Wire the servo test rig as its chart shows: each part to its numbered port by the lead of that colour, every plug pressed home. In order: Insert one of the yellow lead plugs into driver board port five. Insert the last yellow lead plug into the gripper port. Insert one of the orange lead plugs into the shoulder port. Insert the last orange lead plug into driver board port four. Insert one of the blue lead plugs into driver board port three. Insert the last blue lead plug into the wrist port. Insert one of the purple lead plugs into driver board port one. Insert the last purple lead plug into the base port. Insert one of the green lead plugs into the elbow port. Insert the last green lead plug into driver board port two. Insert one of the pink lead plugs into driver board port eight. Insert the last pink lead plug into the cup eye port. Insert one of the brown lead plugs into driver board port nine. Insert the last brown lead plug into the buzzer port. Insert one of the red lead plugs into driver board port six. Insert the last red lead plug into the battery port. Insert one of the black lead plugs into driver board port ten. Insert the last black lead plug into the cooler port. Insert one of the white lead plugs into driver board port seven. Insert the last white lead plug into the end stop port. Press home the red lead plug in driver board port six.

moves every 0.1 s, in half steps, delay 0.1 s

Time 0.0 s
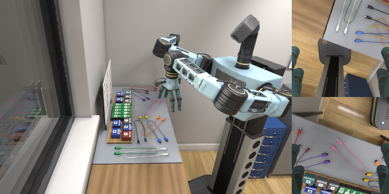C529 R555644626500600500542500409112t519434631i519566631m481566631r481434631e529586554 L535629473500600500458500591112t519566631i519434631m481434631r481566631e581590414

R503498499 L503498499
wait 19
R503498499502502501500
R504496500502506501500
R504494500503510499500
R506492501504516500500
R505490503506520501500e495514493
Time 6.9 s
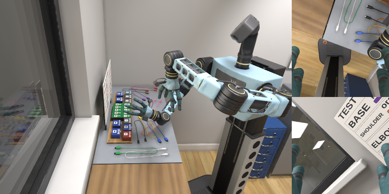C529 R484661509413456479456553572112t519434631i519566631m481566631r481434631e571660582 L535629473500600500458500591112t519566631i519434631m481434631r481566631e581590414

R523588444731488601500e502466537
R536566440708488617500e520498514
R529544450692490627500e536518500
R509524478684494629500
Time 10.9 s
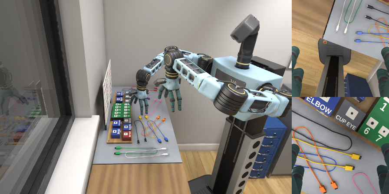C529 R496680540489599498444495583112t519434631i519566631m481566631r481434631e550608599 L535629473500600500458500591112t519566631i519434631m481434631r481566631e581590414

R497498501494522499500
R498498499496516500500
R500498500
hold
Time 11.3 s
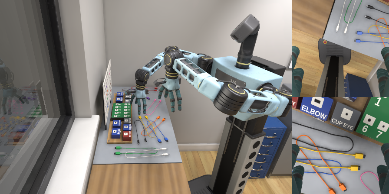C529 R495680540489599495457499590112t519434631i519566631m481566631r481434631e550608599 L535629473500600500458500591112t519566631i519434631m481434631r481566631e581590414

hold
R503498499500500500500
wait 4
R505496498
hold
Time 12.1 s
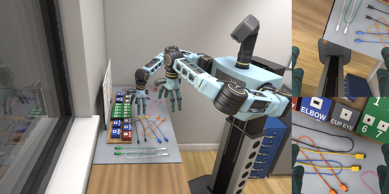C529 R495680541489599495458500591112t519434631i519566631m481566631r481434631e551608599 L535629473500600500458500591112t519566631i519434631m481434631r481566631e581590414

hold
hold
hold
B501495495
B502485486
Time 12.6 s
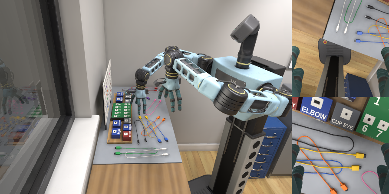C529 R495679541489599495458500591112t519434631i519566631m481566631r481434631e551608599 L535629473500600500458500591112t519566631i519434631m481434631r481566631e581590414

B502474475
L497500510 B503464465
B503456456
B504450450
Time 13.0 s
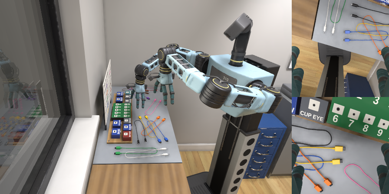C529 R493679563489599496466499594112t519434631i519566631m481566631r481434631e553608613 L527629492500600500466500594112t519566631i519434631m481434631r481566631e570590427

B504447447
B504446447
B503447449
B503451452
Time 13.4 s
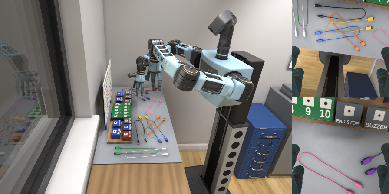C529 R494680605488599498481500598112t519434631i519566631m481566631r481434631e561608645 L517629530500600500481500598112t519566631i519434631m481434631r481566631e550590458

B503458458
B503467467
B502477477
B501488488
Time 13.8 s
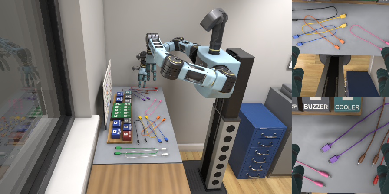C529 R500680636488599499493500600112t519434631i519566631m481566631r481434631e572608669 L513629559500600499493501600112t519566631i519434631m481434631r481566631e537590484

hold
hold
hold
hold
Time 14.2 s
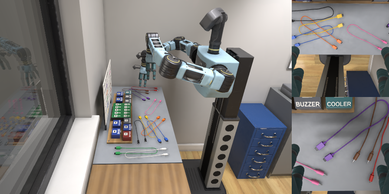C529 R500679638488599500494500600112t519434631i519566631m481566631r481434631e573608673 L513629561500600500494500600112t519566631i519434631m481434631r481566631e535590489

hold
hold
hold
hold
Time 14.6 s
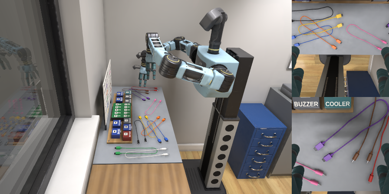C529 R500680639488599499494500600112t519434631i519566631m481566631r481434631e574608673 L513629562500600500494500600112t519566631i519434631m481434631r481566631e535590490

hold
R503500499 L503500499
R502502501 L503502499
L503502499
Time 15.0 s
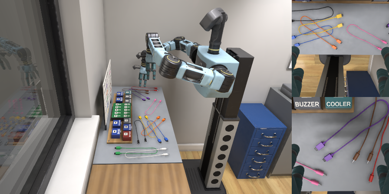C529 R500680639488599499494500600112t519434631i519566631m481566631r481434631e574608673 L513630562500600500494500600112t519566631i519434631m481434631r481566631e535590490

hold
hold
R500502482504496497500t500506500i500494500m500494500r500506500 L502512468499500502500t500494500i500506500m500506500r500494500
R496504467506490492500t500512500i500488500m500488500r500512500 L502526436498500504500t500488500i500512500m500512500r500488500
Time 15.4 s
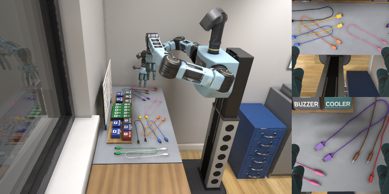C529 R500680639488599500494500600112t519434631i519566631m481566631r481434631e574608673 L513630561500600500494500600112t519566631i519434631m481434631r481566631e535590490

R494508448511478486500t500512500i500488500m500488500r500512500 L500542400499500506500t500488500i500512500m500512500r500488500
R493510437516470481500t500511500i500489500m500489500r500511500 L499550375499500506500t500489500i500511500m500511500r500489500
R494512430518464477500t500511500i500489500m500489500r500511500 L500556362497500505500t500489500i500511500m500511500r500489500
R496514429516464477500t500511495i500489497m500489497r500511497 L501558360497500507500t500489495i500511497m500511497r500489497
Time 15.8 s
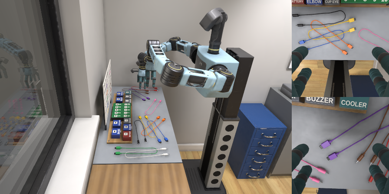C529 R499682630497600506480494598088t519449631i519552631m481552631r481448631e564608669 L513637544496600499494500600087t519551631i519448631m481448631r481552631e536594474

R499514428513462477500t500511489i500489492m500489492r500511492 L503560361t500489489i500511492m500511492r500489492
R500514427510460478500t500517482i500486485m500486485r500513485 L501560360497500505500t500483482i500514485m500514485r500486485
R500514422509456482500t500514485i500485483m500485483r500515483 L501560360496500505500t500486485i500515483m500515483r500484483
R502512419505454485500t500511489i500487486m500487486r500513486e437502438 L501560360t500489489i500513486m500513486r500487486
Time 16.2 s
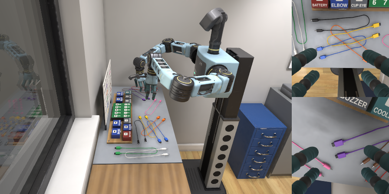C529 R499685618509599515456491589054t519467618i519537622m481537622r481463622e550610660 L512648519492600498494501600054t519533618i519463622m481463622r481537622e544600452

R503512417503454490500t500508494i500491490m500491490r500510490 L501558360498500504500t500491494i500510490m500509490r500491490
R506512419499454493500t500508496i500491494m500491494r500509494 L501560360t500491497i500509495m500509495r500492495
R508512419496454498500t500502498i500492497m500492497r500508497 L501558360498500504500t500495498i500509497m500509497r500491497
R509512422495454502500t500503500i500497499m500497499r500503499 L500560362t500499499i500499500m500500499r500500499e596512440
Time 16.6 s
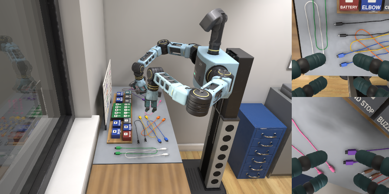C529 R499687601510598519429493570028t519479609i519523609m481523609r481477610e539611648 L512661491490599498494501600026t519520609i519478610m481477610r481523610e565607432

R511510423494454504500t500501500i500498499m500498499r500502499 L500560362499500502500t500494497i500505496m500505496r500495496
R512510426493454505500t500505498i500495497m500495497r500505497 L500560362t500498500i500503499m500503499r500497499
R513510428492454507500t500502499i500496498m500496498r500504498 L500560362501500503500t500497498i500508496m500508496r500492496
R514512431489454508500t500504498i500493497m500493497r500507497 L500558367t500494496i500513493m500513493r500487493
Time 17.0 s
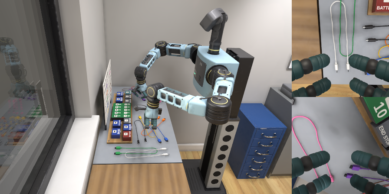C529 R500689589503598518414493550022t519481608i519519608m481519608r481481608e536612643 L512670469489599498494501600020t519517608i519481608m481481608r481519608e577609426

R517512433490454506500t500499502i500501502m500501502r500499502 L501548387501500503500t500499500i500501500m500501500r500499500
R519512434490454506500t500498501i500502502m500502502 L502534414t500502502i500497503m500497503r500503503
R520512436491454505500e484502468 L501518452t500504503m500494505r500506505
R522514437492454503500r500498501 L501506480
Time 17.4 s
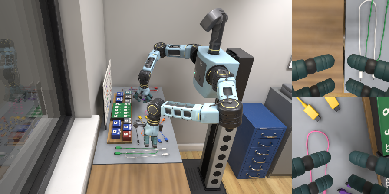C529 R503691576494599513403491524021t519481609i519518609m481518609r481482609e533613638 L512679450488599500494500600016t519516608i519484607m481484607r481516607e588610423

R524516441493452501500
R526518442492452498500
R529520445494454495500
R529522450494454490500
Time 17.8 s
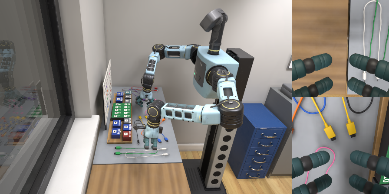C529 R507695565492599506400492495023t519480609i519519609m481519609r481481609e531615632 L512679448488599499494500600019t519518609i519482609m481482609r481518609e589610422

R529526454493454488500
R526530459493456488500
R523534471494466490500
R515534483496478494500
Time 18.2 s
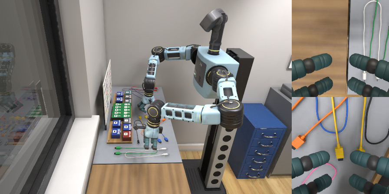C529 R512701556498600501406499465023t519480609i519519609m481519609r481481609e529619625 L512679448488599499494500600019t519518609i519482609m481482609r481518609e589610422

R510522494497490496500
R505510498
hold
hold
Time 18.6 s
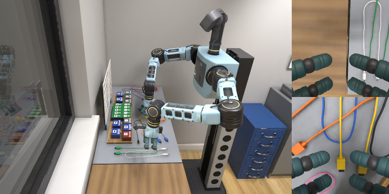C529 R513704554500600500408500461023t519480609i519519609m481519609r481481609e529621624 L512679448488599499494500600019t519518609i519482609m481482609r481518609e589610422

hold
hold
hold
R502500505 L503498504
R501500507
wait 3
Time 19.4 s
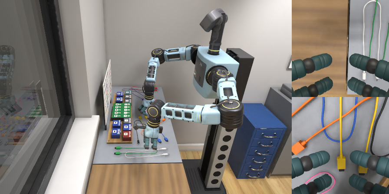C529 R513704555500600500408500461023t519480609i519519609m481519609r481481609e529621625 L512679449488599499494500600019t519518609i519482609m481482609r481518609e589610422

R501530498500496500500e500510487
R501554498e501520480
R501552498500496500500e502520483
Re502514492
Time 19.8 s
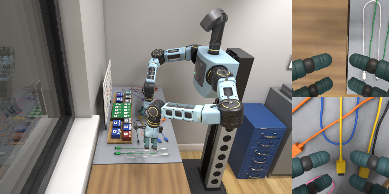C529 R513708555500600500408500460023t519480609i519519609m481519609r481481609e529623623 L512679449488599499494500600019t519518609i519482609m481482609r481518609e589610422

hold
hold
hold
R501502503
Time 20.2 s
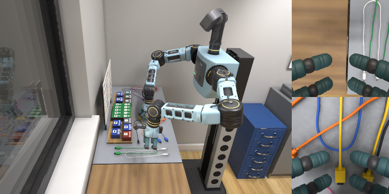C529 R513711555500600500409500459023t519480609i519519609m481519609r481481609e530624622 L512679449488599499494500600019t519518609i519482609m481482609r481518609e589610422

R501506503
R501510503
R502512501
R504512502
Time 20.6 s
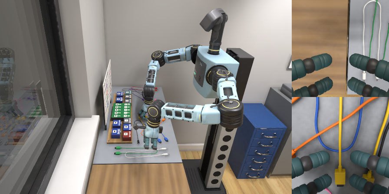C529 R513713555500600500409500459023t519480609i519519609m481519609r481481609e530625622 L512679449488599499494500600019t519518609i519482609m481482609r481518609e589610422

R504512502
R501512503
R501514503
R501514503
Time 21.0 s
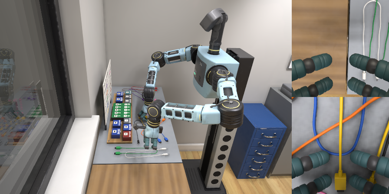C529 R513715555500600500409500459023t519480609i519519609m481519609r481481609e530626621 L512679449488599499494500600019t519518609i519482609m481482609r481518609e589610422

R502500501t500500501
hold
Rt500500502
hold
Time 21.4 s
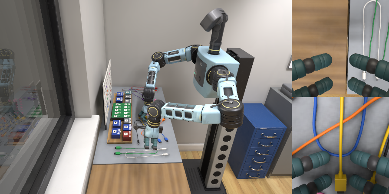C529 R513715555500600500409500459023t519481608i519519609m481519609r481481609e530627621 L512679449488599499494500600019t519518609i519482609m481482609r481518609e588610422

Rt500500502
R501500503
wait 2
R502504501
R502506501
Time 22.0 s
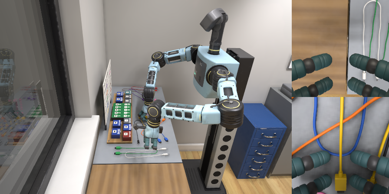C529 R513715555500600500409500459023t519481609i519519609m481519609r481481609e530627621 L512679449488599499494500600019t519518609i519482609m481482609r481518609e589610422

Rt500499501
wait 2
Rt500504501i500495500m500495500r500505500
hold
R499506502t500499500i500495500m500495500r500505500
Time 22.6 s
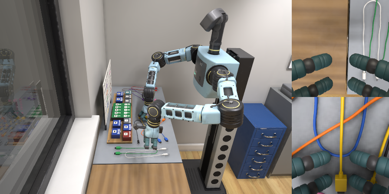C529 R513715555501600500409500459020t519482609i519518609m481517609r481482609e530627621 L512679449488599499494500600019t519518609i519482609m481482609r481518609e588610422

Rt500498500i500495500m500495500r500505500
R499504502i500495500m500499500r500501500
Ri500495500m500501500
Ri500495500
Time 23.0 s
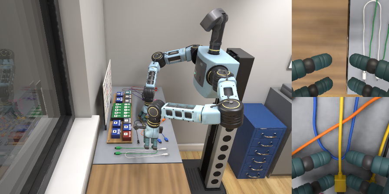C529 R513716554500600500409500459015t519482608i519513609m481514609r481485609e530627621 L512679449488599499494500600019t519518609i519482609m481482609r481518609e588610422

R501506503i500495500
Ri500495500
Ri500495500
Ri500495500
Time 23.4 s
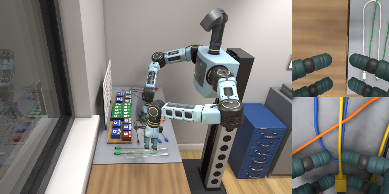C529 R513716554500600500409500459011t519482608i519508609m481515609r481485609e530627621 L512679449488599499494500600019t519518609i519482609m481482609r481518609e589610422

Ri500495500
Ri500495500
Ri500499499
Rt500501500i500498497m500497498r500503498
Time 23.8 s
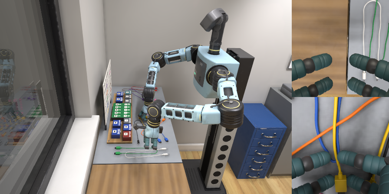C529 R513716554500600500409500459006t519482608i519504610m481515609r481485609e530627621 L512679449488599499494500600019t519518609i519482609m481482609r481518609e588610422

Rt500503499i500496496m500494497r500506497
R501504503t500504499i500494495m500493496r500507496
hold
hold
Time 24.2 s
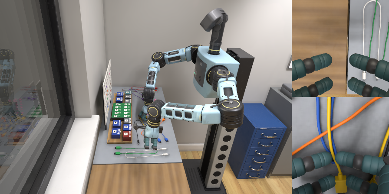C529 R513716555500600500409500459002t519484607i519501607m481514608r481486608e530627621 L512679449488599499494500600019t519518609i519482609m481482609r481518609e588610422

Ri500497498m500493497r500507497
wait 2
R501494503i500497498
R501482503r500507496
R502466501t500502499
R504456502i500497498
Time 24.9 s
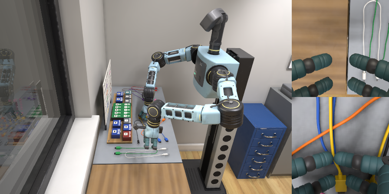C529 R513714555500600500409500459000t519485607i519500607m481514609r481487609e530626622 L511679449488599499494500600019t519518609i519482609m481482609r481518609e589610422

R504454502m500493496r500508496
R502460501
R502474501i500497498
R501488503
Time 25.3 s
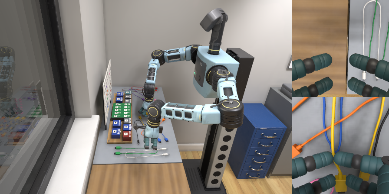C529 R513707555500600500409500459000t519485607i519500607m481514609r481487609e530622624 L512679449488599499494500600019t519518609i519482609m481482609r481518609e589610422

hold
hold
hold
R502486501t500505497i500493494m500488491r500512491
R504468497t500510494i500487488m500482485r500518485
